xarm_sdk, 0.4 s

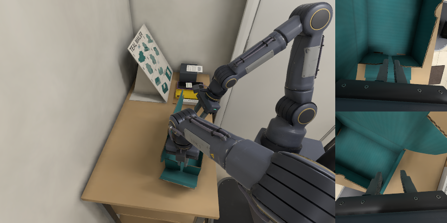R 444 -97 103, 35 15 -93, 56 -82 8, 41. L 446 127 72, -5 0 -100, -100 -5 5, 13. Base. Camera 387 474 680, 23 -68 -70, -95 -33 0
right.set_servo_cartesian([443.8, -97.4, 103.2, 175.0, -21.6, 36.4])
right.set_gripper_position(319)
left.set_servo_cartesian([445.5, 127.0, 72.2, 177.4, 0.2, -87.1])
left.set_gripper_position(98)
base.move(0.0, 0.0, 0.0)

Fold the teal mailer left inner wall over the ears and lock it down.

right.set_servo_cartesian([451.7, -97.7, 102.0, 175.4, -12.4, 68.3])
right.set_gripper_position(357)
left.set_servo_cartesian([445.3, 126.8, 70.8, 177.1, 0.2, -87.1])
left.set_gripper_position(99)
